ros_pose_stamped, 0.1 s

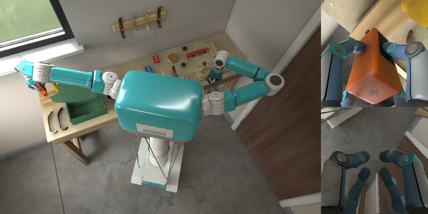R 307 -282 247, 0 0 -100, 29 -96 0, 24, tips 0 -18 123, 19 0 123, 0 19 123, -18 0 124. L 79 818 179, 0 0 -100, 57 -82 0, 35, tips 0 24 122, 24 0 123, 0 -25 123, -24 0 123. Base. Camera -547 -102 1363, 48 9 -88, 20 -98 1
right_pose: {position: {x: 0.3073, y: -0.2816, z: 0.2469}, orientation: {x: 0.989, y: 0.147, z: 0.000, w: 0.001}}
right_gripper: {position: 0.0243}
right_thumb: {thumb_x: 0.0000, thumb_y: -0.0185, thumb_z: 0.1231}
right_index: {index_x: 0.0185, index_y: 0.0000, index_z: 0.1234}
right_middle: {middle_x: 0.0000, middle_y: 0.0192, middle_z: 0.1235}
right_ring: {ring_x: -0.0181, ring_y: 0.0000, ring_z: 0.1237}
left_pose: {position: {x: 0.0791, y: 0.8182, z: 0.1794}, orientation: {x: 0.955, y: 0.298, z: -0.003, w: 0.001}}
left_gripper: {position: 0.0349}
left_thumb: {thumb_x: 0.0000, thumb_y: 0.0236, thumb_z: 0.1224}
left_index: {index_x: 0.0242, index_y: 0.0000, index_z: 0.1226}
left_middle: {middle_x: 0.0000, middle_y: -0.0247, middle_z: 0.1228}
left_ring: {ring_x: -0.0242, ring_y: 0.0000, ring_z: 0.1226}
base: {forward: 0.0000, left: 0.0000, turn_left: 0.000}

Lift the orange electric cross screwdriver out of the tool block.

right_pose: {position: {x: 0.3072, y: -0.2820, z: 0.2469}, orientation: {x: 0.989, y: 0.147, z: 0.000, w: 0.001}}
right_gripper: {position: 0.0239}
right_thumb: {thumb_x: 0.0000, thumb_y: -0.0181, thumb_z: 0.1231}
right_index: {index_x: 0.0186, index_y: 0.0000, index_z: 0.1233}
right_middle: {middle_x: 0.0000, middle_y: 0.0193, middle_z: 0.1239}
right_ring: {ring_x: -0.0182, ring_y: 0.0000, ring_z: 0.1236}
left_pose: {position: {x: 0.0796, y: 0.8184, z: 0.1888}, orientation: {x: 0.954, y: 0.298, z: -0.003, w: 0.000}}
left_gripper: {position: 0.0204}
left_thumb: {thumb_x: 0.0000, thumb_y: -0.0099, thumb_z: 0.0989}
left_index: {index_x: -0.0186, index_y: 0.0000, index_z: 0.0868}
left_middle: {middle_x: 0.0000, middle_y: 0.0203, middle_z: 0.0853}
left_ring: {ring_x: 0.0198, ring_y: 0.0000, ring_z: 0.0861}
